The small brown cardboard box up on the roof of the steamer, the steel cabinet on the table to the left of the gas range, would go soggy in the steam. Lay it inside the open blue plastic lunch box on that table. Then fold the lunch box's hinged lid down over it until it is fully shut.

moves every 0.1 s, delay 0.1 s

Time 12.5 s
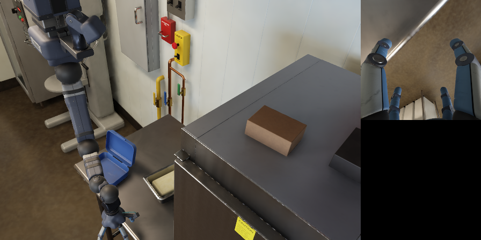C540 R439812426500600494429496429150t500414647i586500647m500586647r414500647e406747487

hold
R500497500
R500490500e500491500
R500482501e500482500
R500476500e500478501
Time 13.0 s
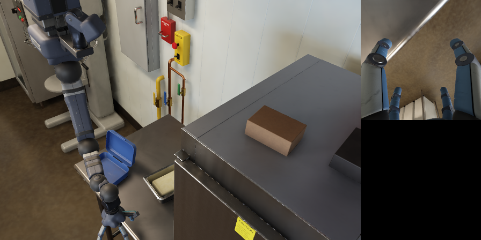C540 R439809426500600494429496429150t500414647i586500647m500586647r414500647e407746487

R500476501e501479502
R500478500e500479500
R500484500e498478497
R500492500e499487497
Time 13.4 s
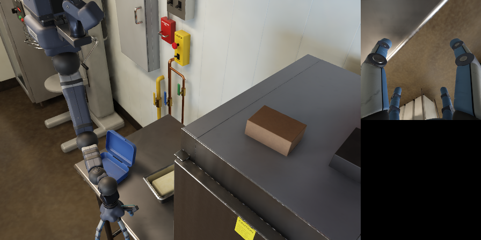C540 R439799426500600494429496429150t500414647i586500647m500586647r414500647e407737487

hold
hold
hold
hold
R504490499497499499500t500503500i497500500m500497500r503500500
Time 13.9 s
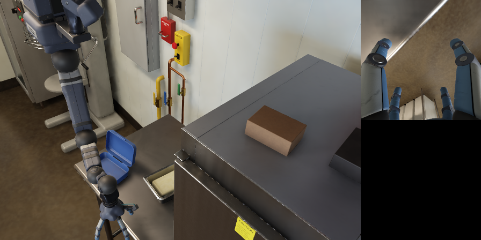C540 R439798426500600494429496429150t500414647i586500647m500586647r414500647e406733487

R509479499495499498500t500505500i495500500m500495500r505500500
R514468500492498497500t500504500i497500500m500497500r503500500
R517460500490497495500t500509502i487500503m500487503r513500503
R519454501489496493500t500499500i500500499m500500499r500500499
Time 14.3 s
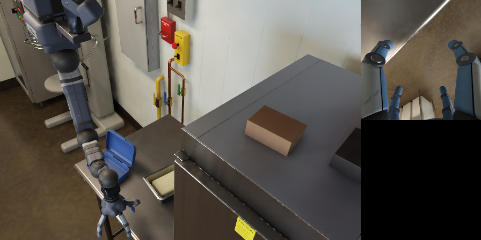C540 R443790425503599487430493429147t500419647i581500647m500581647r419500647e407735490

R521450501489495492500t500503501i493500502m500493502r507500502
R520449501488495491500t500513502i480500502m500480502r520500502
R520449500488495491500t500499499i503500499m500503499r497500499
R520449499488495492500
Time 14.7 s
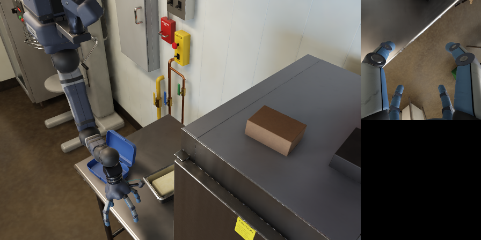C540 R452769425516594471434488426133t500424648i573500649m500573649r427500649e408736495

R520448497488495492500
R519449497488495492500i507500498m500507498r493500498
R520449497488494492500
R520449498488494493500
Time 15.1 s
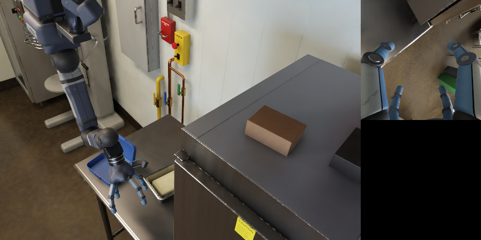C540 R460746424530585457438483423143t500420647i579500647m500579647r421500647e411735494

R519449498488495493500
R519449499489495493500
R519449499489495493500
R520449499490495494500
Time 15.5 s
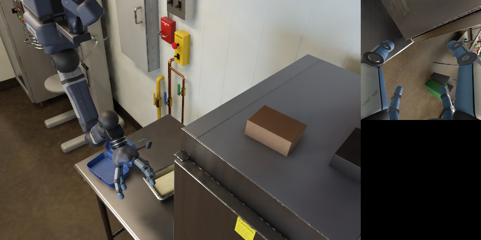C540 R469723423543572446442475422145t500419647i580500647m500580647r420500647e417731489

R519449500490495494500
R520448501490495494500
R520449502491495495500
R520449501492496495500
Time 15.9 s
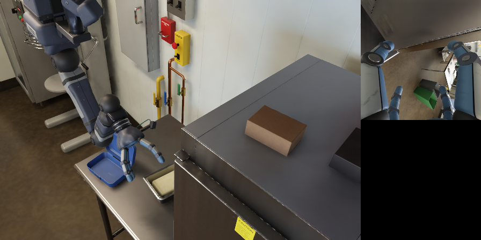C540 R479698423554557438446467422145t500419647i580500647m500580647r420500647e429722481

R519449502493496496500
R519449501493495496500
R520449501493495497500
R520449501494496498500
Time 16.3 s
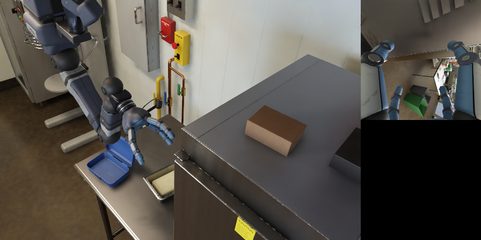C540 R487678424560548437449463423145t500419647i580500647m500580647r420500647e437712476

R521448501495496498500
R521448500496496499500
R520449499497496500500
R520449498497496500500
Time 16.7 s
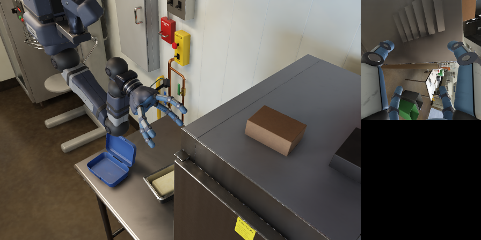C540 R496655424565542437453458423145t500419647i580500647m500580647r420500647e447695470

R521449498497496501500
R522448496498497502500
R523449495498497503500
R524450494499496503500
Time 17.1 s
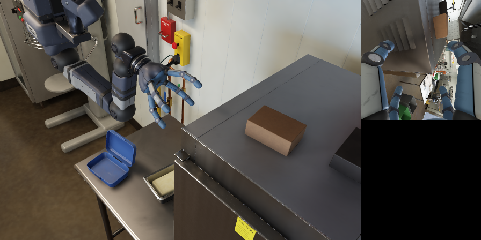C540 R505633423568542439458454422145t500419647i580500647m500580647r420500647e454673468

R526452493499496503500
R530454490499495503500
R534458489498495503500
R536468488496495501500
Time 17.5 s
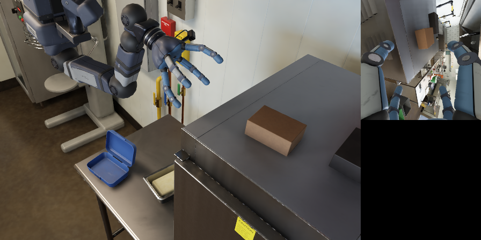C540 R517612420569545443465451420145t500419647i580500647m500580647r420500647e457647469

R537477487495496500500
R535485487494496499500e498460518
R529493489493498499500
R524501489491500499500
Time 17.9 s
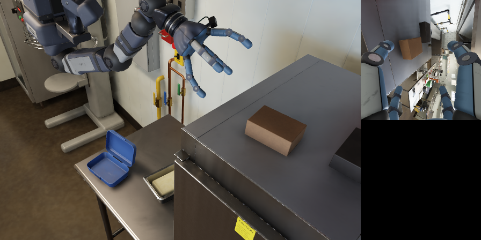C540 R532600415572543445472446421145t500419647i580500647m500580647r420500647e454625475

R517504490491500499500
R511505497493499500500
R505505500496499501500
R502502501498499501500
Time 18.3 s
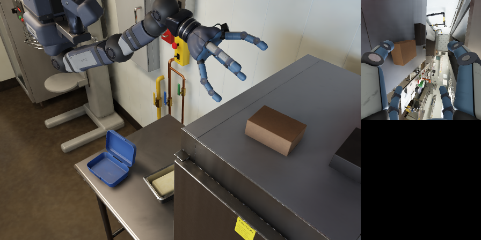C540 R540601412573536442472437427145t500419647i580500647m500580647r420500647e456622480

R500502500
hold
hold
hold
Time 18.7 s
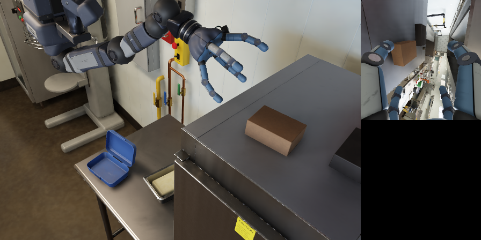C540 R540602412573536442474436428145t500419647i580500647m500580647r420500647e456624480

B505501500
B518503500
B533505500
B545506500
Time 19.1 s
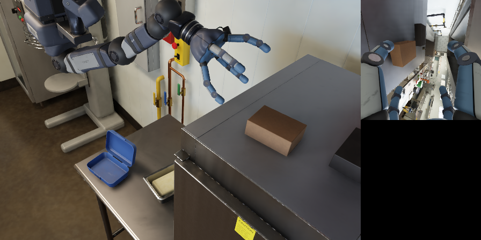C540 R544602409573536442474436428145t500419647i580500647m500580647r420500647e462624475

B550507500
B548507499
B539506499
R500500500 B524504500
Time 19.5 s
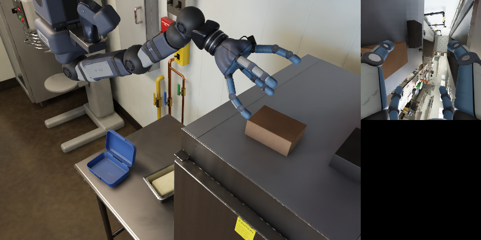C540 R557601396573536441473436428145t500419647i580500647m500580647r420500647e473624463

hold
hold
hold
hold
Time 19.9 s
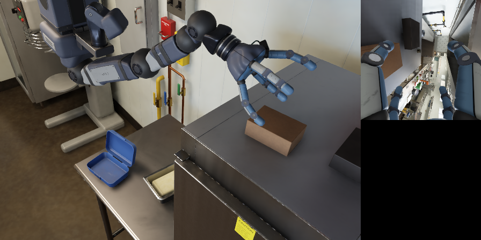C540 R562601392573536441473436428145t500419647i580500647m500580647r420500647e478624459

hold
hold
R505508501501499501500
R511517501502499503500
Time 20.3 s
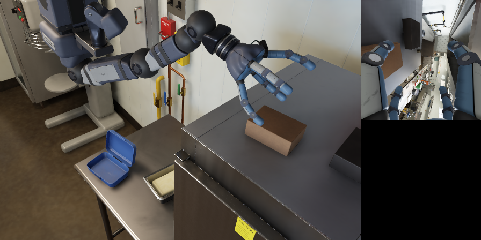C540 R562602392573536442474436428145t500419647i580500647m500580647r420500647e478624459

R511526500503499504500
R509528499503499504500
R506527497503500504500
R503518498502500503500
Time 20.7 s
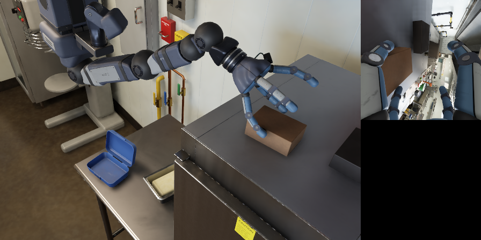C540 R567614391571543444479438425145t500419647i580500647m500580647r420500647e478625459

R501510499
hold
R500500500
hold
Rt500503500i498500500m500498500r502500500
Rt500507500i495500500m500495500r505500500
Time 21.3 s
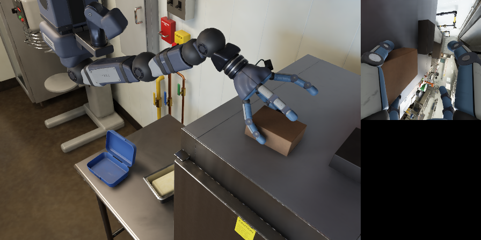C540 R567617391570545445480438424140t500422647i578500647m500578647r422500647e479627459

Rt500510500i492500500m500492500r508500500
Rt500511500i490500500m500490500r510500500
Rt500508500i489500500m500489500r511500500
Rt500505500i489500500m500489500r511500500
Rt500497500i488500500m500488500r499500500
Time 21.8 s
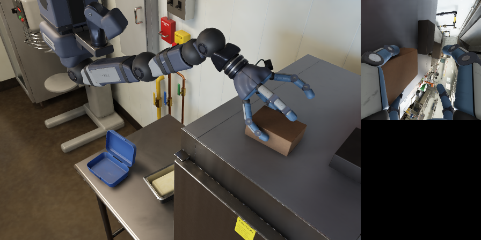C540 R567617391570545445480438424118t500432647i566500647m500566647r431501646e479627459

Rt500492500i488500500m500488500
Ri488500500m500488500
Rt500497500i494500500m500494500r501499500
Rt500511501i494500500m500494500r511500501
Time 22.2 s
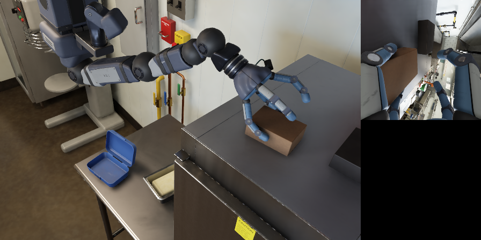C540 R567617391571544445480438424112t500425647i553500647m500553647r429500647e479627459

Rt500508500i499500500m500499500r501500500
Ri496500500m500496500
Rt500505500i495500500m500495500r505498501
Rt500510500i488500498m500488498r515498501
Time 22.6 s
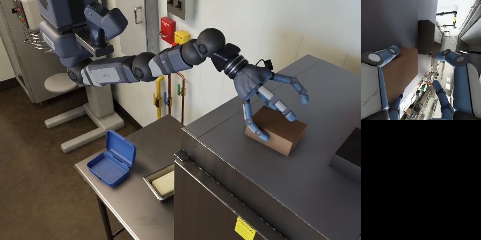C540 R567617391570545445480438424103t500432647i551500647m500551647r430501647e479627459

R500500500t500514500i483500497m500483497r523499500
R500499500t500513500i485500497m500485497r523498500
R499492501499500499500t500517499i486500497m500486497r525496498
R497484502498500498500t500517499i491500498m500491498r522492498
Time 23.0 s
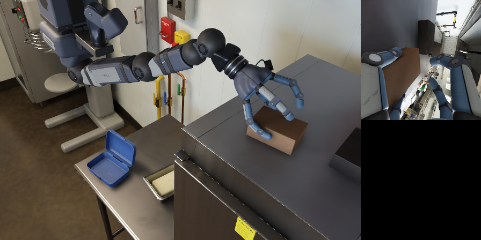C540 R567616391571544445479438424081t500437646i535500644m500535644r438506647e479627459

R495476503498500497500r520489498
R494472503497500496500r518486499
R494473503497500496500
R496479503498500496500
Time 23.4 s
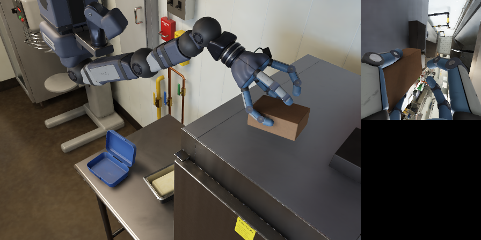C540 R565605392573538443476436427072t500440646i528500643m500528643r440508647e478623460

R498488502
hold
R500499500
Rr518486498
B499500500
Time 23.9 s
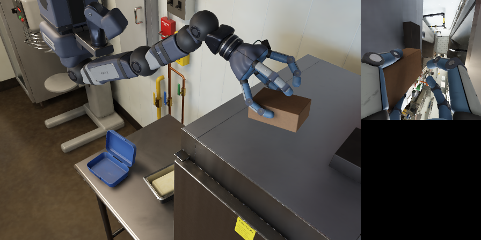C540 R564602393574536443475436427071t500440646i528500643m500528643r440507647e477622460

B496498500
B490495500
B482491500
B473488500
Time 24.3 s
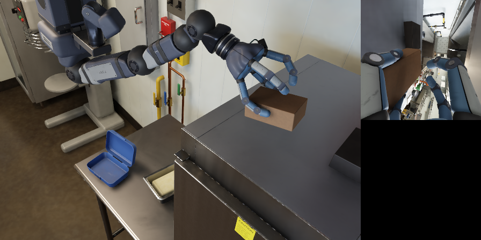C540 R561602394574536443475436427071t500440646i528500643m500528643r440506647e475622461

Rr518485498 B466484500
B460481500
B455479500
B450477500
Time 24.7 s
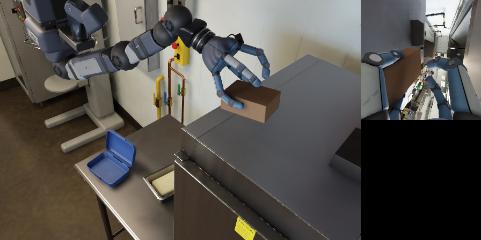C540 R546602402574536443475436427071t500440646i528500643m500528643r439505647e462622468

B445474500
B442472499
B439471499
B437471500
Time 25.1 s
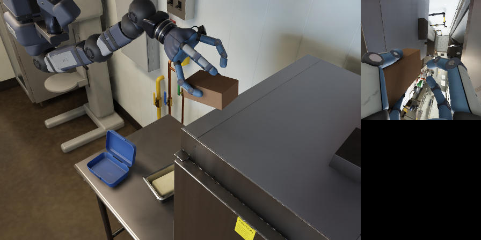C540 R518602415574536442474436427071t500440646i528500643m500528643r439505647e432622483

B436470500
B437470500
B438471500
B440472500
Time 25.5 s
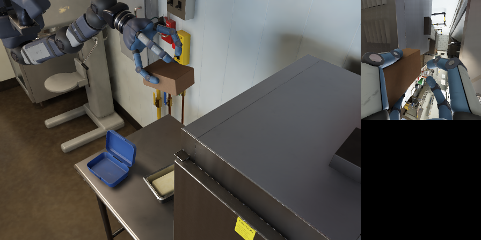C540 R494602427574536443474436427071t500440646i528500643m500528643r439504647e411622493

B443473500
B447475500
B451477500
B457479499
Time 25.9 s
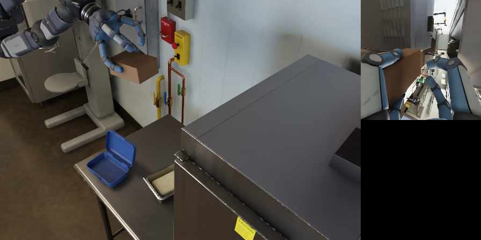C540 R470602440574536443474436427071t500440646i528500643m500528643r439504647e386622505

B463482499
B469486500
B476489500
B484492500
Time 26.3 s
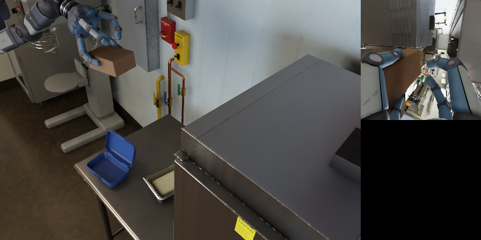C540 R455602447573536442474436427071t500440646i528500643m500528643r439504647e370622514

B492496500
hold
hold
hold
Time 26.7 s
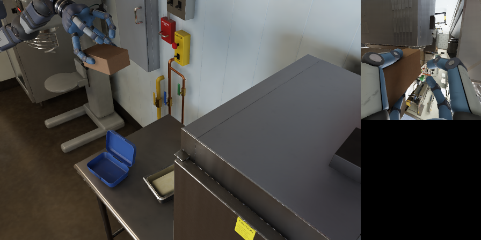C540 R452602449573536442474436428071t500440646i528500643m500528643r439504647e365622516

hold
R502509501501500501500
R505520502502500502500
R507533502502499504500
